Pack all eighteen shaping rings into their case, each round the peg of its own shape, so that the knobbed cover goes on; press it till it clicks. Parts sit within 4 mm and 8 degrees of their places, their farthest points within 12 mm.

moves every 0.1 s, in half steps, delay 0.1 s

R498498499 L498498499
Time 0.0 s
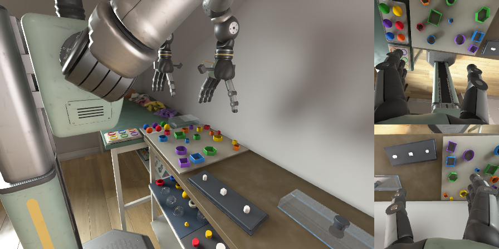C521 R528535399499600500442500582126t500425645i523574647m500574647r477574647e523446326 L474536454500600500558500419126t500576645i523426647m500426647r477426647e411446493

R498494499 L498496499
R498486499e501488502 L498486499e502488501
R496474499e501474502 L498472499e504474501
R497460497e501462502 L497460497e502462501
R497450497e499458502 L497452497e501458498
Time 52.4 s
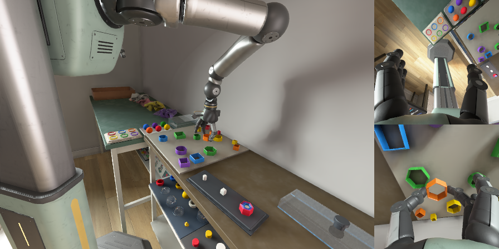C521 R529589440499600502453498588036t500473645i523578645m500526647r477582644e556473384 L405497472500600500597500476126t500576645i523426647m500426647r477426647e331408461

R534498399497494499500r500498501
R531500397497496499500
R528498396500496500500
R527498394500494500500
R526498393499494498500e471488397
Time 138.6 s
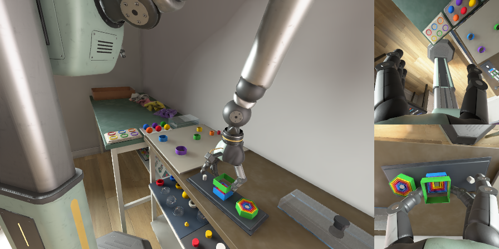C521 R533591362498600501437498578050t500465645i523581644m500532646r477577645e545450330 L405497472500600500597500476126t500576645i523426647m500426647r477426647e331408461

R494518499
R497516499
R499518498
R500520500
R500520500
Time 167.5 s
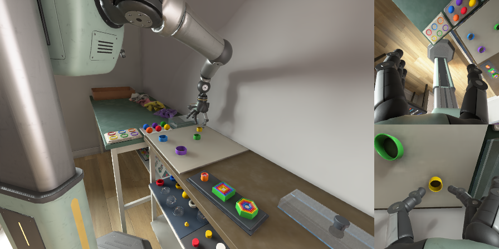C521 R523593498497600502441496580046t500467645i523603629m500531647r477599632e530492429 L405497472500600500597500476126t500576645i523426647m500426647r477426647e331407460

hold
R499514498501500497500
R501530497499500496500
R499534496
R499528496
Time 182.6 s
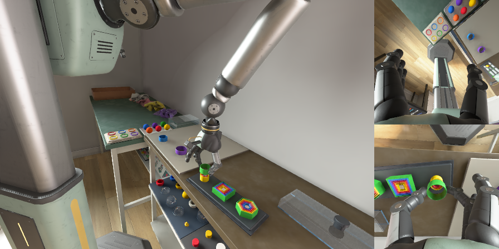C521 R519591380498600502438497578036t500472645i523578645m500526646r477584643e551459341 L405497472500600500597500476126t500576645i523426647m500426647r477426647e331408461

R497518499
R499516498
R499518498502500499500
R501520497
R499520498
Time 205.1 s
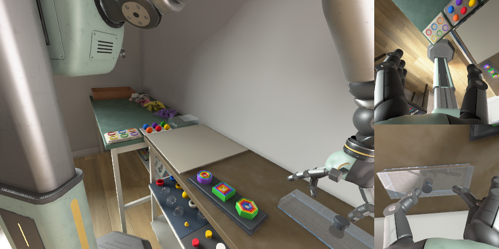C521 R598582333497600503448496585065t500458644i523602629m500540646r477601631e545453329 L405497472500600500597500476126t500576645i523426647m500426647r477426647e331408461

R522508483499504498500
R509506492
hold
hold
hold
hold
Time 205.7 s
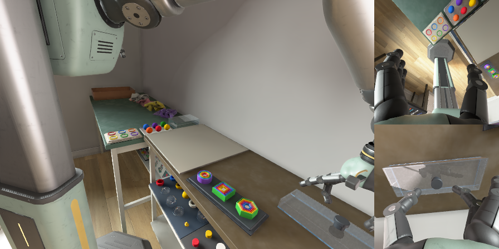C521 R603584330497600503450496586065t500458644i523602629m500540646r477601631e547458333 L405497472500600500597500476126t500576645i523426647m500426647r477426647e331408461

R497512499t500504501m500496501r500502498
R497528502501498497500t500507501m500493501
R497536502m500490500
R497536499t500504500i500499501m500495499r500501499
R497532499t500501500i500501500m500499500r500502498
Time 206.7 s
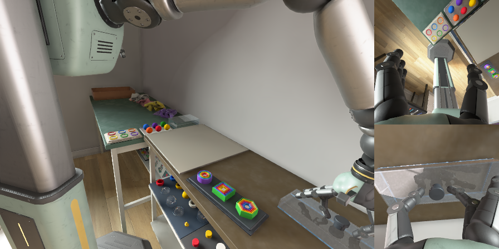C521 R603595330499600503449497586043t500466645i523601631m500527646r477599632e550465338 L405497472500600500597500476126t500576645i523426647m500426647r477426647e331408461

Rt500500501i500503498m500501501r500505496
Rt500501501m500504502
Rt500503501
Rt500507501m500502501
Rt500510500
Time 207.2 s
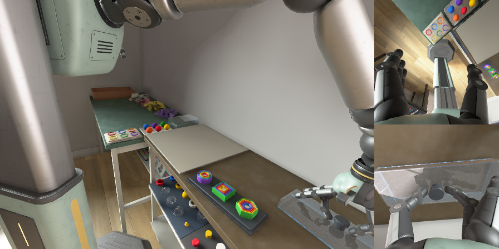C521 R603595330499600503449497586034t500473645i523602630m500524646r477601631e550465338 L405497472500600500597500476126t500576645i523426647m500426647r477426647e331408461

Rt500512500
Rt500504499m500494499
Rt500510496i500498502m500481494r500499501
R497500502t500516493i500495504m500471488r500496503
Rt500519492i500493505m500470487r500493506
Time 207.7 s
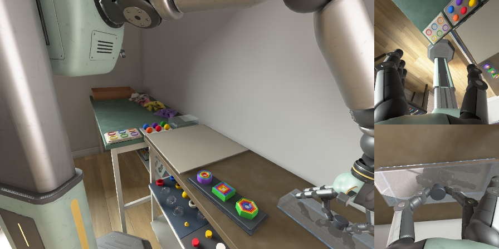C521 R603595330499600502449497586022t500480644i523602630m500520646r477601631e550465338 L405497472500600500597500476126t500576645i523426647m500426647r477426647e331408461

R497494499t500519492i500494505m500471487r500493505
R496480498i500494505r500494505
R496462498i500493505r500493505
R493444497t500517493m500475489r500493504
R483434504501498502500t500515494i500496503m500478491r500495503
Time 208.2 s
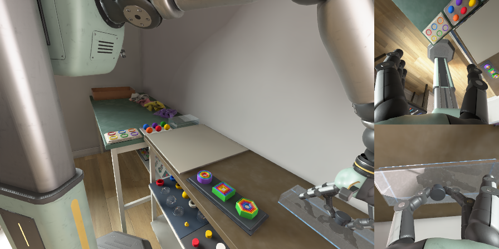C521 R603590330499600503449497586020t500481644i523591639m500519645r477591639e549463336 L405497472500600500597500476126t500576645i523426647m500426647r477426647e331408461

R453446519501496502500t500517493i500495503m500475489r500496502e475452461
R422466534500494500500t500519492m500472487r500495503
R409482543i500498501
R405490541500496500500i500498501r500496502
R407494541501496502500i500498501
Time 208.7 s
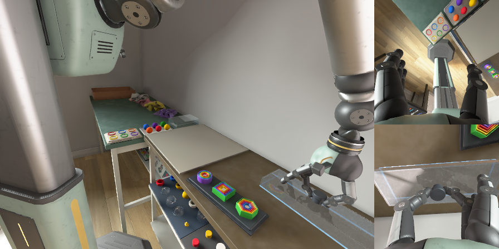C521 R587580338499600502446497584020t500481644i523586642m500519645r477583643e541449325 L405497472500600500597500476126t500576645i523426647m500426647r477426647e331408461

R406496542501496502500
R405498541500496500500i500497501r500498501e480484480
R405498541502496499500e482494480
R405498541503496501500i500497501r500498501e487494487
R406498539501494502500i500496502e494496494
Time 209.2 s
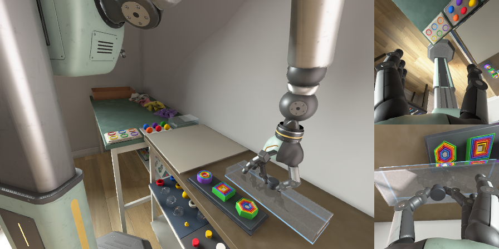C521 R561580349499600503443497582020t500481644i523582643m500519645r477580644e536443319 L405497472500600500597500476126t500576645i523426647m500426647r477426647e331408461

R405500541
R407502541501496502500
R419504536501496502500
R435504528500496500500
R456508517500496500500
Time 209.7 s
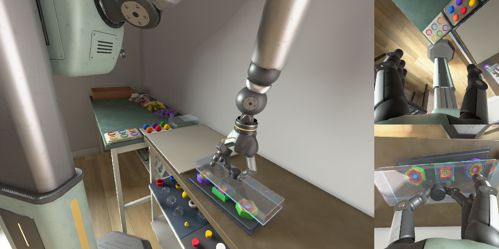C521 R538581360498600503440497580020t500482644i523578645m500519645r477580645e536444320 L405497472500600500597500476126t500576645i523426647m500426647r477426647e331408461

R475512509501496502500e509518506
R488510503
hold
R496500498
hold
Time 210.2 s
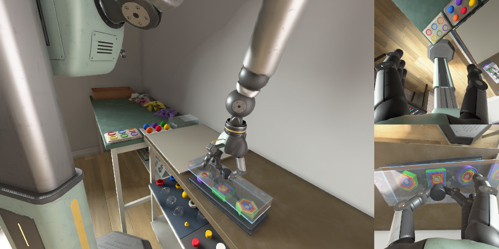C521 R533584362497600503438496578020t500482644i523578645m500519645r477580645e538447321 L405497472500600500597500476126t500576645i523426647m500426647r477426647e331408461

hold
hold
hold
R497504499498498497500
R498514501494496494500
R497520502
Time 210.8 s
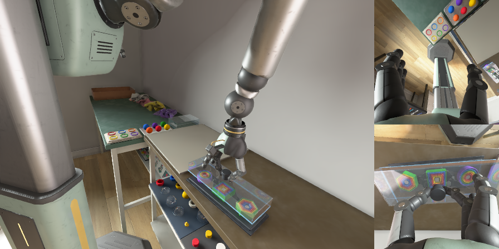C521 R533585362499600502437498578019t500482644i523578645m500519645r477580645e539447322 L405497472500600500597500476126t500576645i523426647m500426647r477426647e331408461

R497522499
R499522498
R498520497
R497514499
R497512499
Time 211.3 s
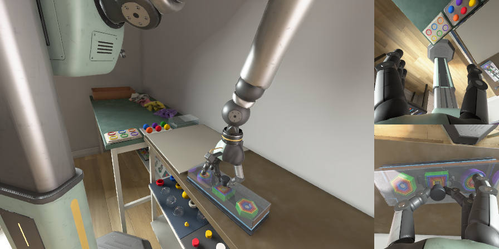C521 R533591362500600500437500577019t500482644i523578645m500519645r477580645e543452327 L405497472500600500597500476126t500576645i523426647m500426647r477426647e331408461

R497512499
R497512499
R498516501
R498522501500500500500
R498530501
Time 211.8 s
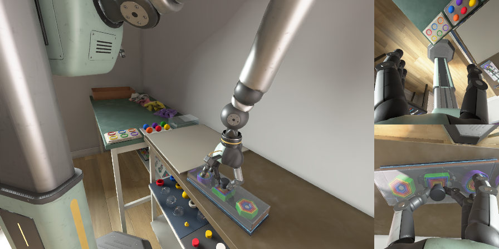C521 R533593362500600500437500577019t500482643i523578645m500518645r477580645e545454329 L404497472500600500597500476126t500576645i523426647m500426647r477426647e331408461

R498534501
R498536501
hold
hold
R500516500
R500502500e497504495
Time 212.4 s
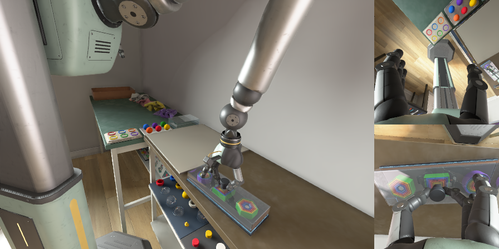C521 R533594362501600499437501577019t500481642i523578645m500518644r477580645e545455330 L404497472500600500597500476126t500576645i523426647m500426647r477426647e331408461

R499496498
R497494499
R498494501t500518493m500471487r500499500
hold
hold
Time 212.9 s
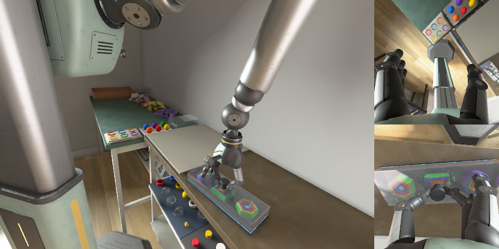C521 R533593362500600500437500577019t500482644i523578645m500518645r477579645e544454328 L405497472500600500597500476126t500576645i523426647m500426647r477426647e331408461

hold
Rt500514495m500478491r500499500
Rt500505499m500492498r500499500
Rt500499500m500500501r500501500
Rm500501500r500501500
Rt500500499
Rt500500499m500501499
Rt500498499m500502499
Rt500493500i500508496m500507500r500508496
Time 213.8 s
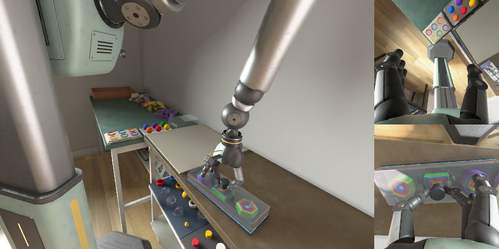C521 R533593362500600500437500577024t500478644i523578645m500520646r477579645e544454328 L405497472500600500597500476126t500576645i523426647m500426647r477426647e331408461

Rt500489500i500514492m500510500r500514492
Rt500491501i500517489m500509501r500514492
Rt500495501i500515489m500504501r500513491
Ri500511492r500511491
R498496497i500507495r500509493
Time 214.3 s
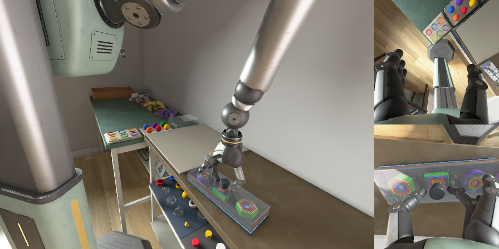C521 R533593363500600500437500577044t500469645i523594636m500530646r477593637e544454328 L405497472500600500597500476126t500576645i523426647m500426647r477426647e331408461

R498482497i500504497
R497464499i500502498
R496444498
R498430497
R497418499e456452462
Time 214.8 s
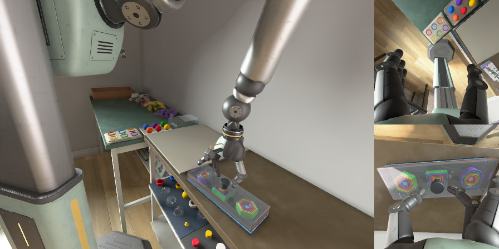C521 R533586362500600500437500577044t500468645i523602630m500530647r477602629e540449324 L405497472500600500597500476126t500576645i523426647m500426647r477426647e331408461

R497412499e450448461
R499416498
R498432497
R499460498
hold
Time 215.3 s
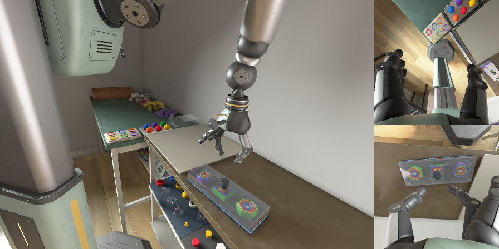C521 R533565362500600500436500577044t500468645i523602629m500530647r477602629e528435315 L405497472500600500597500476126t500576645i523426647m500426647r477426647e331408461

hold
R497500499
hold
hold
hold
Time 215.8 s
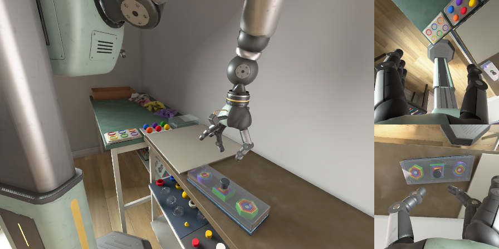C521 R533563362500600500437500577044t500468645i523602629m500530647r477602629e527433315 L405497472500600500597500476126t500576645i523426647m500426647r477426647e331408461

hold
hold
hold
hold
hold
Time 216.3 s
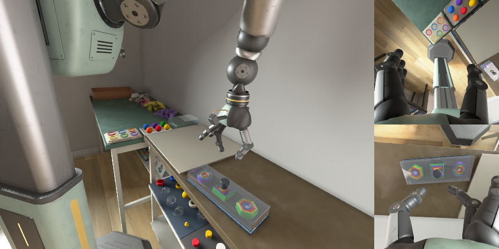C521 R533563362500600500437500577044t500468645i523602629m500530647r477602629e527434315 L405497472500600500597500476126t500576645i523426647m500426647r477426647e331408461

hold
hold
hold
hold
hold
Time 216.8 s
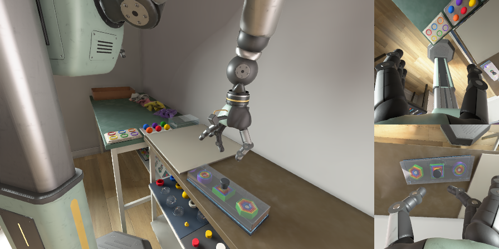C521 R533563362500600500437500577044t500468645i523602629m500530647r477602629e527434315 L405497472500600500597500476126t500576645i523426647m500426647r477426647e331408461

done
